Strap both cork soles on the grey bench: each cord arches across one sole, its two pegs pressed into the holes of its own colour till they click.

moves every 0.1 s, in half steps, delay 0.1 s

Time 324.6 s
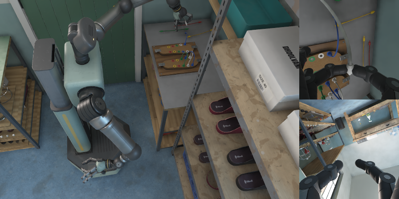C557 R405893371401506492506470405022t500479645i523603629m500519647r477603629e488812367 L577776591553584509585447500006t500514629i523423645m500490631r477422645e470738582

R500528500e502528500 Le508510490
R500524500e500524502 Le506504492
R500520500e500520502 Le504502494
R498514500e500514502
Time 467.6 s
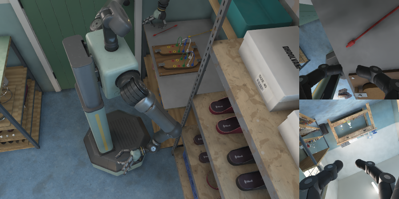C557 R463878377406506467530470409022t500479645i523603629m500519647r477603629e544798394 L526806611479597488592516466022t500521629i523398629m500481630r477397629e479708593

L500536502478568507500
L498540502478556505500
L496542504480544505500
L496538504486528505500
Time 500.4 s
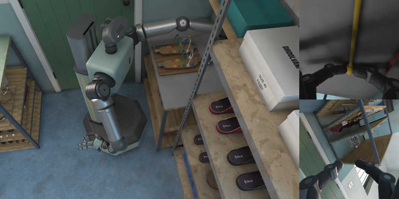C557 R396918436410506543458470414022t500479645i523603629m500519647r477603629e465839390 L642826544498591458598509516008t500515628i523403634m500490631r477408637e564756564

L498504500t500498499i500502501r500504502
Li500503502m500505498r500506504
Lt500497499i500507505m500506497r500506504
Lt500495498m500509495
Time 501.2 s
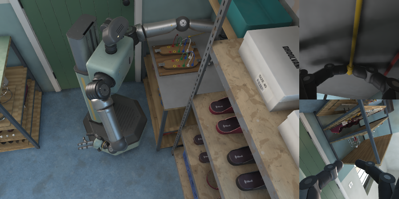C557 R396918436410506543458470414022t500479645i523603629m500519647r477603629e465839390 L642825544498591459599508515007t500514629i523406636m500490631r477414641e564754565

L482440497509514476500t500476480i500507504m500536465r500505503
L472428499515522469500t500478483i500507504m500533470r500507503
L466428497522526463500t500481486i500507504m500530475r500507503
L460430492526530459500t500484488i500507504m500526480r500507503
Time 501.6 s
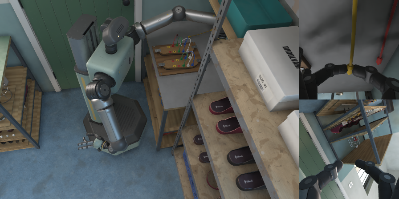C557 R396918436410506543458470414022t500479645i523603629m500519647r477603629e465839390 L637812543514594468599486500006t500514629i523414641m500490631r477422645e555744585

L456438490530532457500t500487491i500507504m500521485r500505502
L452442490534534457500i500506503r500502501e449468558
L452444490536536457500r500499500e456468542
L452446490538534460500
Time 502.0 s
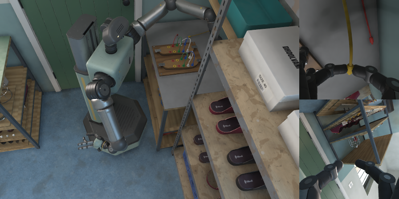C557 R396918436410506543458470414022t500479645i523603629m500519647r477603629e465839390 L629798542538591483586459469006t500514629i523421645m500490632r477425646e544738599

L452448490542532464500
L452444488544532464500t500487492i500501500r500499499
L454444490546530466500
L454446492545526468500e475452487
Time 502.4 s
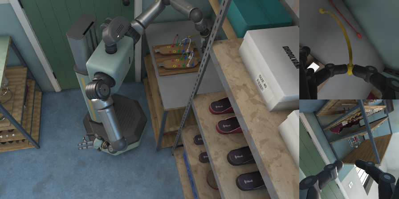C557 R396918436410506543458470414022t500479645i523603629m500519647r477603629e465839390 L619786540560580499561453436006t500514629i523423645m500490632r477424646e538732601

L456450490543522472500e473442479
L460458492537518478500e479452477
L468470495527512485500e485464481
L474482497518508491500e489472484
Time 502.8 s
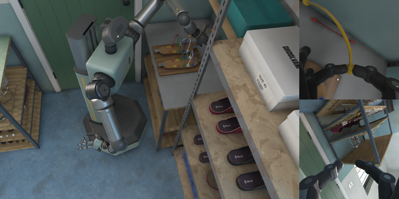C557 R396918436410506543458470414022t500479645i523603629m500519647r477603629e465839390 L612777538574567510544464418006t500514629i523423645m500490632r477423645e532722598

L480490497512504495500e493480488
Le496490492
hold
hold
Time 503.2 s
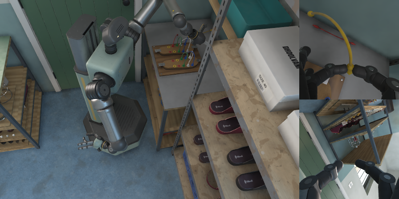C557 R396918436410506543458470414022t500479645i523603629m500519647r477603629e465839390 L609776538576564512541468415006t500514629i523423645m500490632r477423645e531719596

hold
L498498500
B500499502
B498496509
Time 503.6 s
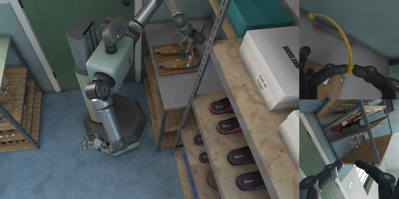C557 R396918436410506543458470414022t500479645i523603629m500519647r477603629e465839390 L609776538576564512541467415006t500514629i523423645m500490632r477423645e531719596

B497491521
B495486533
B494481543
B492477552
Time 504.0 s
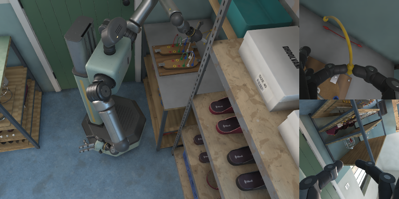C557 R399918427406506534466470411022t500479645i523603629m500519647r477603629e472839388 L601776549574565519549467419006t500514629i523423645m500490632r477423645e518719599

B491473560
B490469568
B490467573
B490467576
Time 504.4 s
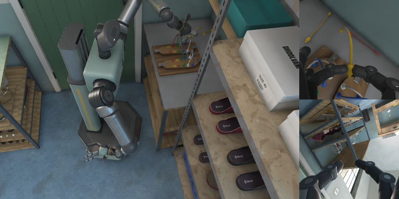C557 R406918409401507515484470406022t500479645i523603629m500519647r477603629e486839385 L581776568569564533564467430006t500514629i523423645m500491631r477423645e489719601

B490466579
B490466577
B490467575
B490468571
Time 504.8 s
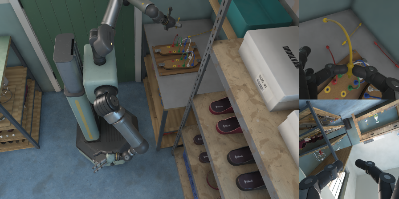C557 R420918390401506491507470405022t500479645i523603629m500519647r477603629e503839386 L553776586559564548579467447006t500514629i523423645m500491631r477423645e456719597

B491471566
B492474560
B493478552
B494482541
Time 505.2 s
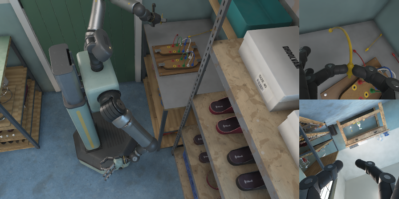C557 R432918379403506475522470407022t500479645i523603629m500519647r477603629e514839388 L530776594550564558586467461006t500514629i523423645m500491631r477423645e436719590

B495486532
B497491520
B499496508
hold
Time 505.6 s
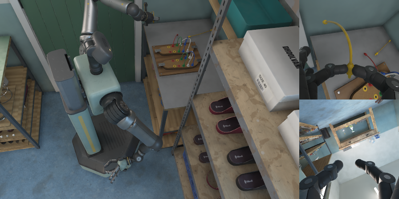C557 R439918374406506467530470409022t500479645i523603629m500519647r477603629e521839390 L519776596545564562589467469006t500514629i523423645m500491631r477423645e423719583

hold
hold
hold
hold
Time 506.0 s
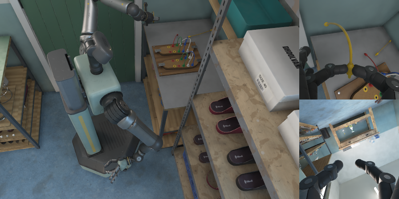C557 R439918374406506467530470409022t500479645i523603629m500519647r477603629e521839391 L519776597545564562589467469006t500514629i523423645m500491631r477423645e423719583

hold
hold
hold
L508498498497510488500
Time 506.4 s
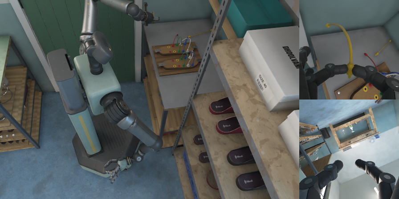C557 R439918374406506467530470409022t500479645i523603629m500519647r477603629e521839390 L519776597545564562589467469006t500514629i523423645m500491631r477423645e423719583

L522500497493520476500
L550506494490528464500t500486491m500522484r500499500e458582550
L583512490490532456500e471612559
L601520488494534454500t500484489m500525480e484616551
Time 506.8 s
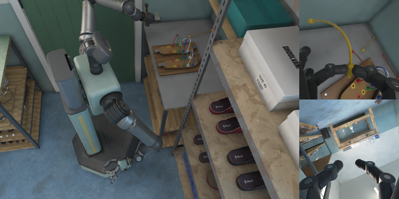C557 R439918374406506467530470409022t500479645i523603629m500519647r477603629e521839390 L531777595570554546571445456006t500514629i523423645m500491631r477422645e415735593

L601532484502532460500t500481486m500528476
L579550469519522481500t500479484m500531472
L560572453536512504500t500477482m500533468
L539586438545506520500t500476479m500535463
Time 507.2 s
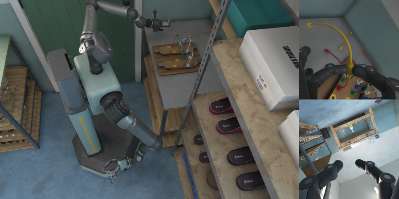C557 R439918374406506467530470409022t500479645i523603629m500519647r477603629e521839390 L549788589584539539555443439006t500514629i523423645m500490631r477422645e423745597

L521592437545502526500t500477481m500534466r500501500e625482475
L510578450539500524500t500479483i500501500m500532470e617494471
L506562464533500519500t500482486i500504502m500529476r500504502e606494464
L501544478523500515500t500485489i500506502m500525481r500505502
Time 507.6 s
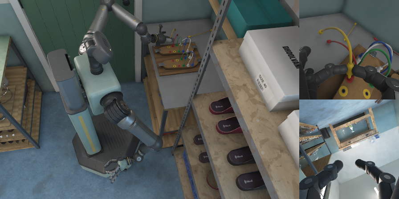C557 R439918374406506467530470409022t500479645i523603629m500519647r477603629e521839390 L552806578577539550561474426005t500514630i523424646m500491631r477424645e447742591

L499530488514500509500t500488491i500503501m500520485r500503502
L498516496506500504500i500499500r500499500
hold
Li500496499r500497499
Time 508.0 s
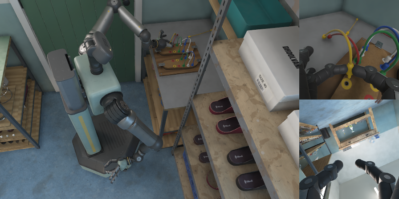C557 R439918374406506467530470409022t500479645i523603629m500519647r477603629e521839390 L552810577576539552562481424006t500514629i523425646m500491631r477425647e453742588

hold
hold
hold
L498498500502498500500t500488492i500499499m500519486r500499499
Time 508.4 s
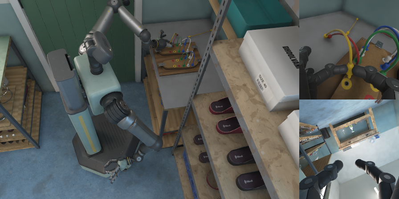C557 R439918374406506467530470409022t500479645i523603629m500519647r477603629e521839390 L552810577576540552562481424006t500514629i523423646m500491631r477423646e453742588

L496502498510498504500t500489493m500518488
L496506494518500509500t500490494m500517489
L494508492522500511500m500516489
L494508492524498511500t500491494m500515490
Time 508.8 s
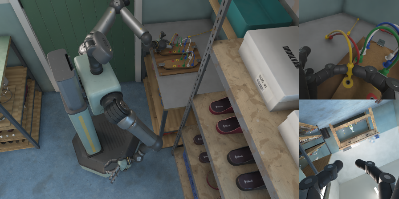C557 R439918374406506467530470409022t500479645i523603629m500519647r477603629e521839390 L552811576573538557563493423006t500514630i523423645m500491632r477423645e460741584

L496506494516498507500
L498506496
L496508500m500514491
L498506500
